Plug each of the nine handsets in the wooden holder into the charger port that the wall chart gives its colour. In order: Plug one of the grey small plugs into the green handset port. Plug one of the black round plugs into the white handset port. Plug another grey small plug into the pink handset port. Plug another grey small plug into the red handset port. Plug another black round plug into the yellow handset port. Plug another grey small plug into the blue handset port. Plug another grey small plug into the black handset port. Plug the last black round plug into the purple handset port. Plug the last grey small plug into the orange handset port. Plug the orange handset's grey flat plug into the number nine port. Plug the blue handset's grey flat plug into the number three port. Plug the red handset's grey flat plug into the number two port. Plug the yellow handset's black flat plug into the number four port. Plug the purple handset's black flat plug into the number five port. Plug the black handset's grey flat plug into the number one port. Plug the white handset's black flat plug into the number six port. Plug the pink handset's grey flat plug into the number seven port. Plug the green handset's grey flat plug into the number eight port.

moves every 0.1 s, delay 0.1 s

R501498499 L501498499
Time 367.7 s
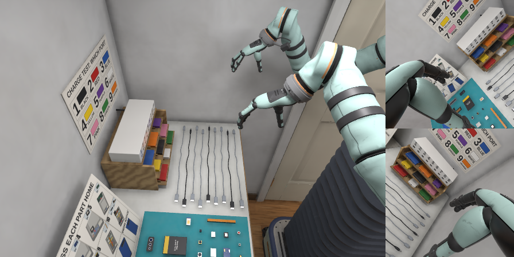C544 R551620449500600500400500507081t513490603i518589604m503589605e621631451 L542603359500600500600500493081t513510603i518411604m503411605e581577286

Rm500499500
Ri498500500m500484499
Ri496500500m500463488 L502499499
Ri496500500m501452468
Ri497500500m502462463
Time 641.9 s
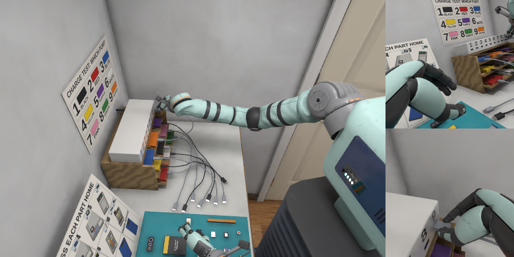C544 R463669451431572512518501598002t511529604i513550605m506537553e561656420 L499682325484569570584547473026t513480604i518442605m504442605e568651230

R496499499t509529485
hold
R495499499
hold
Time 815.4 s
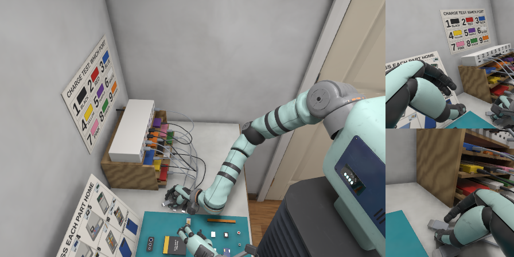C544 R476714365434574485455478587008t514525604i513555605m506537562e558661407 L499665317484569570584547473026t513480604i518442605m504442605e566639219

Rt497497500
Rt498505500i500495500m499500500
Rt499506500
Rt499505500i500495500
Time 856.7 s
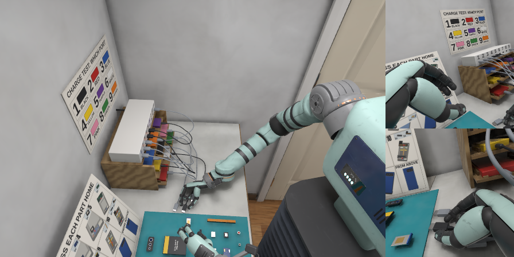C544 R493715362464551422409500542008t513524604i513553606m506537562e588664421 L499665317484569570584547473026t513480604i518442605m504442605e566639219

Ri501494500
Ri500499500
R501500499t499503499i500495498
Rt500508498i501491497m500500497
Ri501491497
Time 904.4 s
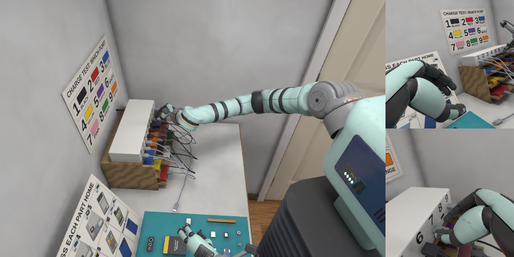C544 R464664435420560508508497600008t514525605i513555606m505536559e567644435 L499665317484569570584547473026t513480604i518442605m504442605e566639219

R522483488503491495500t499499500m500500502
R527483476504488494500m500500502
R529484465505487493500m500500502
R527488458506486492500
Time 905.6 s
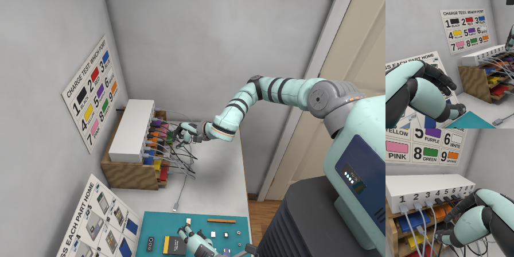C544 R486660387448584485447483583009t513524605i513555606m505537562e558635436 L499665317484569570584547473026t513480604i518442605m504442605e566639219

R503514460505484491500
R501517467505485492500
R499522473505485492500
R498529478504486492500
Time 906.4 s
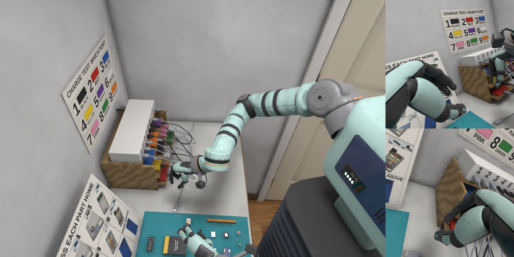C544 R484686363479596482414490551009t513524605i513555606m505537562e553647422 L499665317484569570584547473026t513480604i518442605m504442605e566639219

R499542496503491496500
R501535500
R502529503500499500500
R502523504
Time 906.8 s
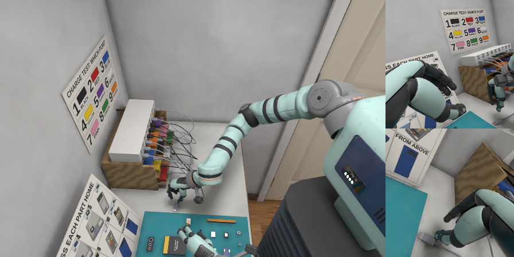C544 R484703362486598484409494541009t513524605i513555606m505537562e556653418 L499665317484569570584547473026t513480604i518442605m504442605e566639219

R501516503
R501509502
R501504501
hold
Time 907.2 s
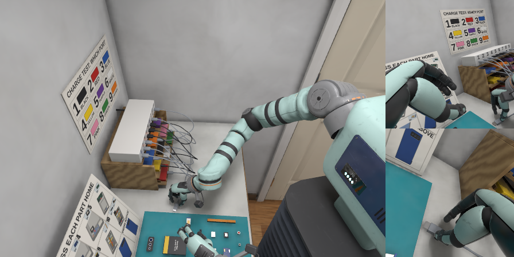C544 R484710363486598484409493541009t513524605i513555606m505537562e558655417 L499665317484569570584547473026t513480604i518442605m504442605e566639219

hold
R501498500
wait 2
R501500500
R501501499
R501503499499500501500
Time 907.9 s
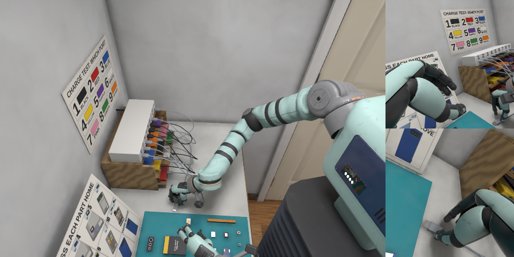C544 R484711363486598484409493541009t513524605i513555606m505537562e558655417 L499665317484569570584547473026t513480604i518442605m504442605e566639219

R501503499
R501503499499500501500
R501503499t500502500i500498500
R501501500498502500500
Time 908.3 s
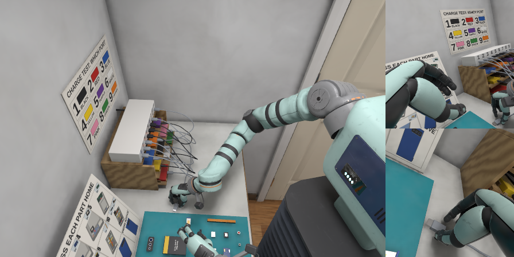C544 R484713362484597483409493541009t513524605i513555606m505537562e560656416 L499665317484569570584547473026t513480604i518442605m504442605e566639219

R502499500497504500500t500503500i500497500
R502499500495506502500
R502499501493509503500
R502499501490512504500i500499499
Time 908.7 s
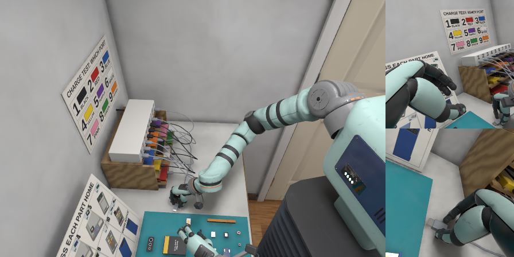C544 R484713362481596478413494548006t513526605i513552606m505537562e562658416 L499665317484569570584547473026t513480604i518442605m504442605e566639219

R502499501489513505500t500501499
R503500501489513506500t500502499
R502500501489513507500
R502500501489511509500
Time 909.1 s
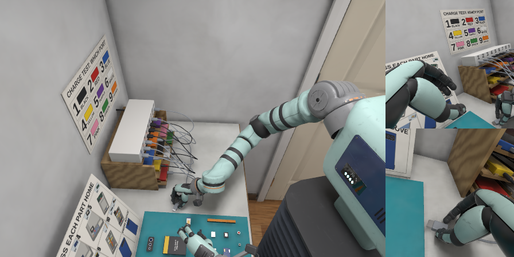C544 R484713363469589467424497565005t513527604i513552605m505537562e569663414 L499665317484569570584547473026t513480604i518442605m504442605e566639219

R503500501488507511500t500503499i500498499m500500499
R503501501488506513500t500502500m500500498
R503501501488506513500
R504501501488505513500i500499500m500500498
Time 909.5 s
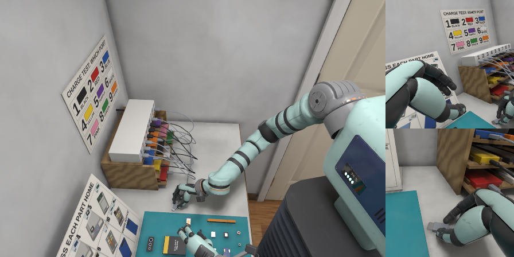C544 R484714363450576457433498574004t513528604i513551605m505537561e579667411 L499665317484569570584547473026t513480604i518442605m504442605e566639219

R503502500488505513500
R502502500489505512500
R502502500490504511500
R502502500493503508500
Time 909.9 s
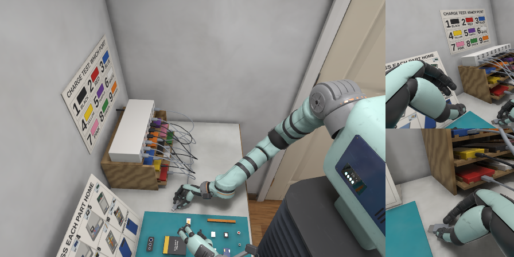C544 R485714363435557450439499579004t513528605i513551605m505537560e587671406 L499665317484569570584547473026t513480604i518442605m504442605e566639219

R502501500496502505500
hold
hold
hold
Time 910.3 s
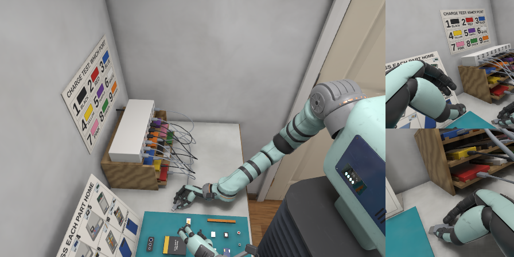C544 R485714363430550448440500580004t513528605i513551605m505537560e589672404 L499665317484569570584547473026t513480604i518442605m504442605e566639219

R501500500500498500500t500501500i500499500
R500499501500493499500t500501500i500499500
R500498501501488499500t500499500i500501500
R499499501501484500500t500498500i500502500
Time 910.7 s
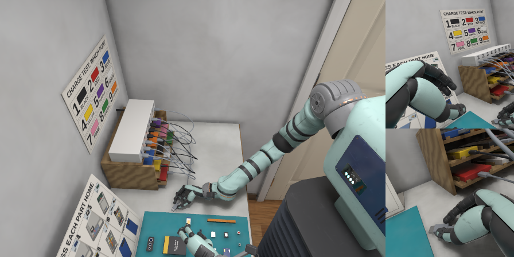C544 R485714363434550444435500576004t513528605i513551605m505537560e588670409 L499665317484569570584547473026t513480604i518442605m504442605e566639219

R499500501500486500500t500497500i500503500
R500500501t500497500i500503500
R501501500500498500500
R501501499t500498500m500500501
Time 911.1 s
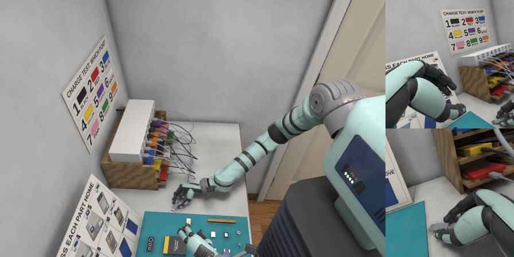C544 R485715363443550435425500566008t513525605i513554605m505537560e585668413 L499665317484569570584547473026t513480604i518442605m504442605e566639219

R501502500t499498500
R501503500t498497500i499500500
R500499500m500500501
R500498500t497497500
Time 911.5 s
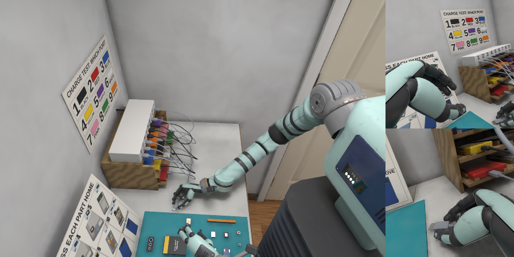C544 R485715363443550434424500565009t515524604i514555605m505537561e585668413 L500665317484569570584547473026t513480604i518442605m504442605e566639219

Rt498497500
Rt498498500i499501500
Rt498498500
hold
R502499500500499500500
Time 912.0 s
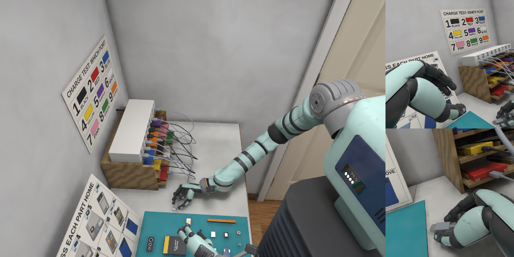C544 R485715363444550435424500565011t513522604i513554605m505537561e585668413 L499665317484569570584547473026t513480604i518442605m504442605e566639219

R501498503500494500500t498499500i500502500
R501497505500489500500
R501498504500491500500i500501500
R501499502500496500500t500501500i500499500
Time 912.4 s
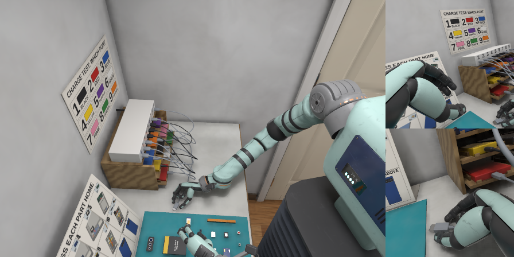C544 R485715364451550429418500557012t512521604i513556605m505537561e583665418 L499665317484569570584547473026t513480604i518442605m504442605e566639219

R501500500
R501502500
R501503499t499502500
R501498500t499503500i500499500
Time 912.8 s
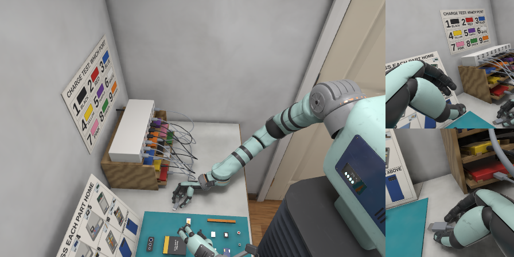C544 R485715365452550428417500556012t514522604i513555605m505537561e583665417 L500665317484569570584547473026t513480604i518442605m504442605e566639219

Rm500500499
Ri500498500
R500499499t500502500m500500498
hold
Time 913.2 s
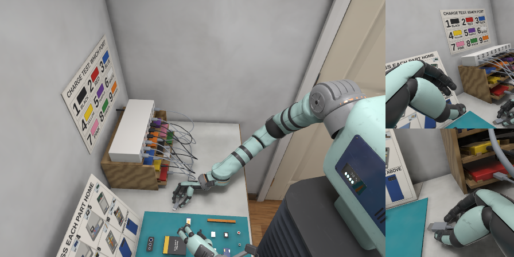C544 R485715365452550428417500556009t514524605i513554605m505537561e583665418 L499665317484569570584547473026t513480604i518442605m504442605e566639219

hold
Rt499503499i500497499
R501499500t500507498i501493498m500500498
R501500500t500507498i501493498m500500497
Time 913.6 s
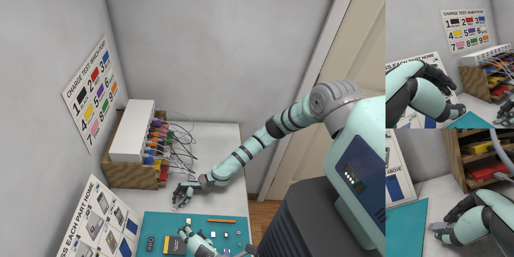C544 R485715364452550428417500556006t514526604i513552605m505537559e583665418 L499665317484569570584547473026t513480604i518442605m504442605e566639219

Rt499504499i500496499
Rt499503500i500498500m500500498
R501500500t499503499i500497499
Rt499504499i500496499m500500499
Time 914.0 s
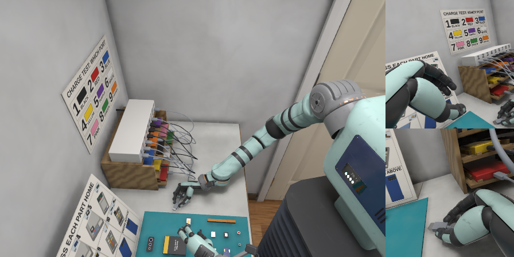C544 R485715364452550428417500556005t514527604i513551605m505537556e583665417 L499665317484569570584547473026t513480604i518442605m504442605e566639219

Rt499505498m500500498
Rt499506498i500495499
R501501500i501495499m500500498
Rm500501498
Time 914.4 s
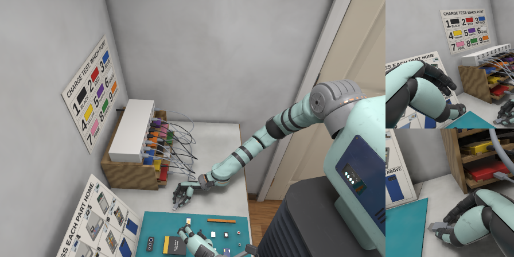C544 R485715365452550428417500556004t514527604i513551605m505537554e583665417 L499665317484569570584547473026t513480604i518442605m504442605e566639219

Rt500507498
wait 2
R501499499
R501498499
R501497499
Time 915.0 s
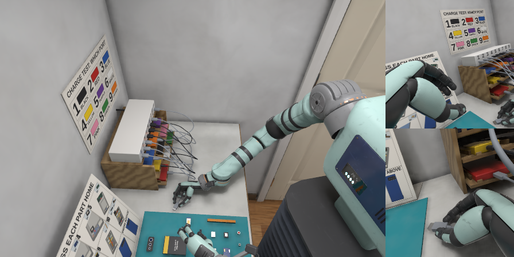C544 R485715364452550428417500556005t514527604i514551605m505538553e583665418 L499665317484569570584547473026t513480604i518442605m504442605e566639219

R501494500t499505499
R501491500500501501500t499502499i500497499m500499501
R503490498500502501500t500502500m500499502
R510490495500505500500i500498500m500499503
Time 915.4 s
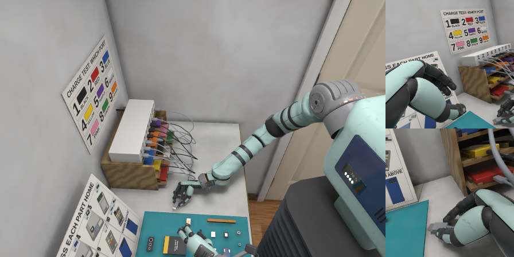C544 R485712364450550429418499557005t513527604i513551605m505537554e583664419 L499665317484569570584547473026t513480604i518442605m504442605e566639219

R517491493500508499500
R525491491501510499500
R532491491501509500500t500504499i500496499m500500501
R537491496501506500500t500505499i500495498
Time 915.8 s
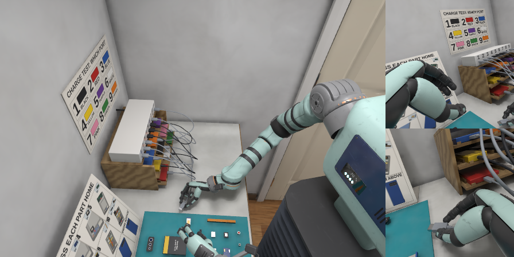C544 R495709361442551437426500567005t513527604i513552605m506537556e592666418 L499665317484569570584547473026t513480604i518442605m504442605e566639219

R540491502i501494498
R539490507501500500500t501506498i501494498m500500499e535493510
R535489510501500500500t501507498i501493498
R526486515501502499500m500500498
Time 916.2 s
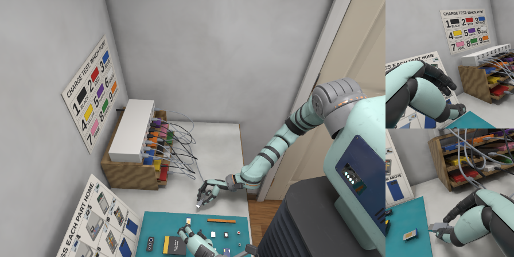C544 R512705364441553439428500569004t513528604i513551605m506537555e607663422 L499665317484569570584547473026t513480604i518442605m504442605e566639219

R518483520501505499500
R513480526500506500500m500501498
R511477533500507500500
R510475536501507499500
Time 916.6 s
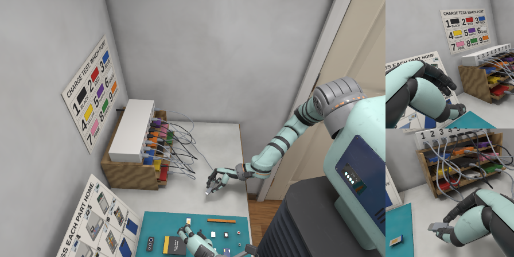C544 R518697375437555444434500575004t513528604i513551605m506538553e614655429 L499665317484569570584547473026t513480604i518442605m504442605e566639219

R508474537501507499500e513476520
R505474536501509500500e512478516
R502474534501511500500e508481513
R499474533501512500500e504484510
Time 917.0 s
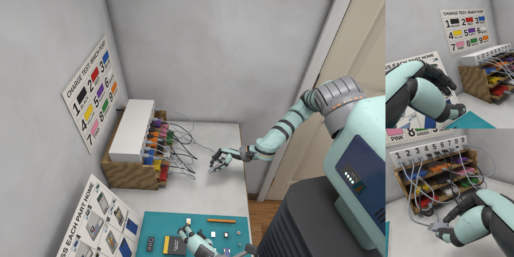C544 R521686391432556454444500583004t513528604i513551605m506538553e619645438 L499665317484569570584547473026t513480604i518442605m504442605e566639219

R497475533501513499500e502487509
R494475532501514499500
R492476533501514500500
R491478532501514500500
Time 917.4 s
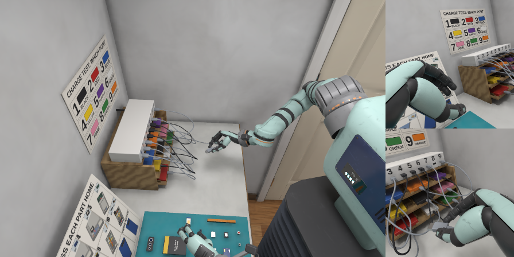C544 R518676407425558468461500592004t513528604i513551605m506538553e618639442 L499665317484569570584547473026t513480604i518442605m504442605e566639219

R489479531501514499500
R487481530501514499500
R484484529501513499500
R479485529501512499500
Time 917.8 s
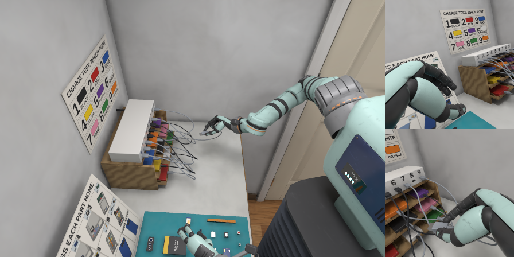C544 R512669420421559484480500598004t513528604i513551605m506538553e612636445 L499665317484569570584547473026t513480604i518442605m504442605e566639219

R475486529500512499500
R471487527500512499500
R469488525501511499500
R467491521501511499500
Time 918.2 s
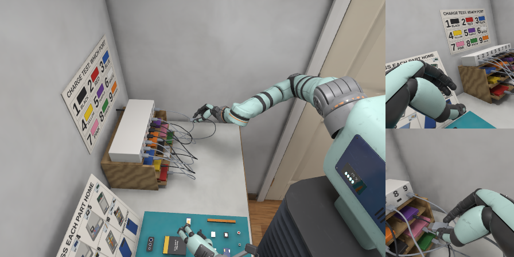C544 R499664433421561497497500600004t513528604i513551605m506538553e599636447 L499665317484569570584547473026t513480604i518442605m504442605e566639219

R465494516501510499500
R466498511501507500500
R468502509501504500500
R470505507501502500500
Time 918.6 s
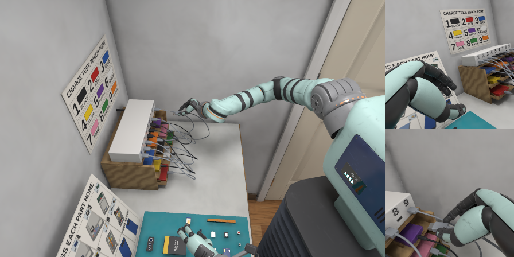C544 R484664440422562507508499600004t513528604i513551605m506538553e584639444 L499665317484569570584547473026t513480604i518442605m504442605e566639219

R473506505501502500500
R477507503
R480507502501501501500
R484505500
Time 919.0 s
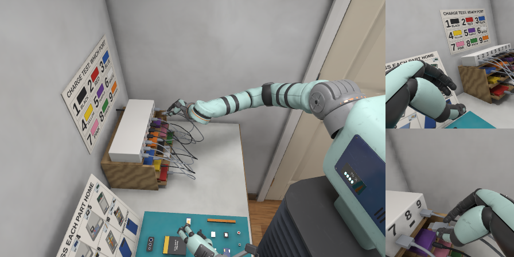C544 R473668443422562510511498599004t513528604i513551605m506538553e574643439 L499665317484569570584547473026t513480604i518442605m504442605e566639219

R488504500500501500500
R493502499t502505499
R496500499t501503499i500497499m500500501
Rm500499502
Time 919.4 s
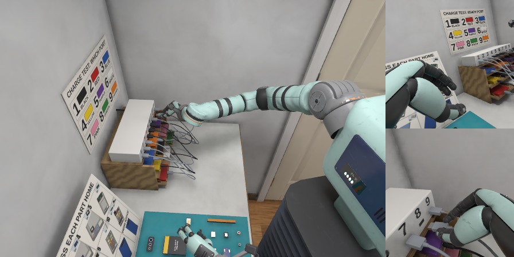C544 R468669443422562510512498599005t514527604i513551605m506538553e571644436 L499665317484569570584547473026t513480604i518442605m504442605e566639219

Rm500499503
hold
hold
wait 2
R501498499501500501500
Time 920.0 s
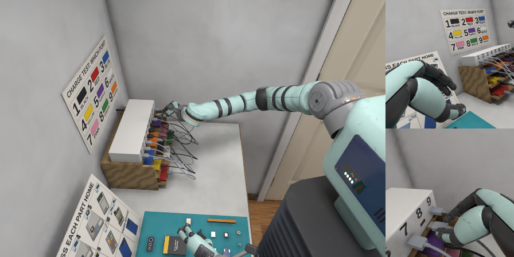C544 R468669443422562510512498599004t514527604i513551605m506537556e571644436 L499665317484569570584547473026t513480604i518442605m504442605e566639219

R500498499501500502500
R498498499500500503500
R497498499500500504500
R498498499501499504500t499503500m500500501
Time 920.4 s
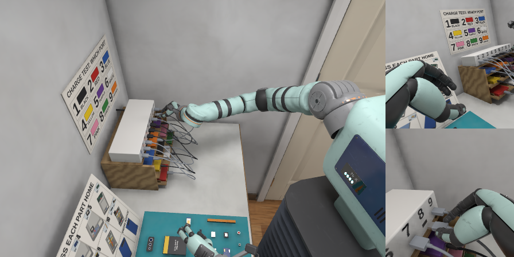C544 R467669443420558511512498599004t514527604i513551605m506537556e570645435 L499665317484569570584547473026t513480604i518442605m504442605e566639219

R499497499501499504500
R500497499500500503500
hold
hold
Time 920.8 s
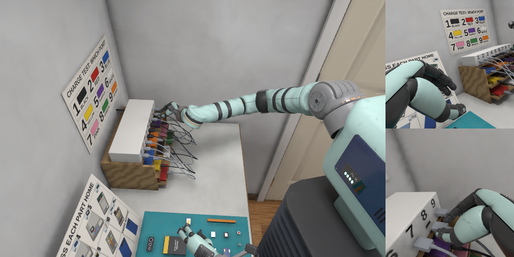C544 R466669443417555510511498599004t514527605i513551605m506537557e571646435 L499665317484569570584547473026t513480604i518442605m504442605e566639219

R500498499
hold
R500498500
R500498500
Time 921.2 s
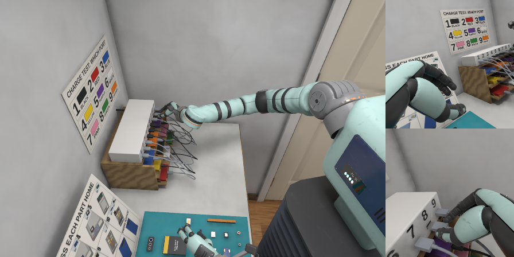C544 R466669443417555511511498599004t514527605i513551605m506537557e571646435 L499665317484569570584547473026t513480604i518442605m504442605e566639219

hold
hold
hold
R500497499
R499497499
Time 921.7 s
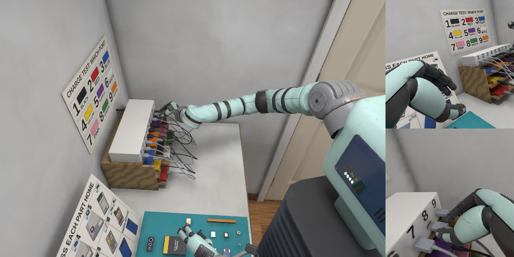C544 R466669443417555510511498599004t513527605i513551605m506537557e570646434 L499665317484569570584547473026t513480604i518442605m504442605e566639219

hold
R499498499
hold
R499499500
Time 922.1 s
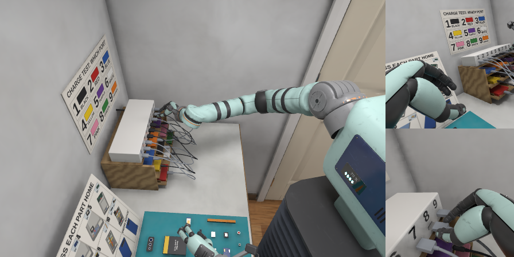C544 R465669443417555511511498599004t513527605i513551605m506537557e570646434 L499665317484569570584547473026t513480604i518442605m504442605e566639219

hold
hold
hold
R500498499t502506498i501494499
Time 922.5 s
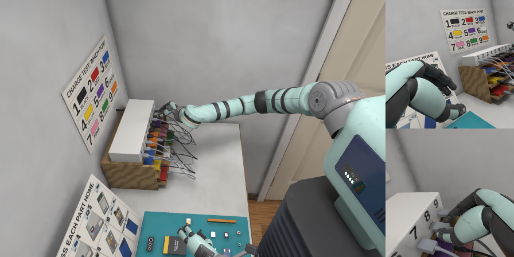C544 R465669443417555510511498599004t513527605i513551605m506537557e570646434 L499665317484569570584547473026t513480604i518442605m504442605e566639219

Ri501495499m500500499
R499498499t502507498i501494498
Rt501507498i501492497m500500498
R499499499501501500500t501508498i501491497m500500498
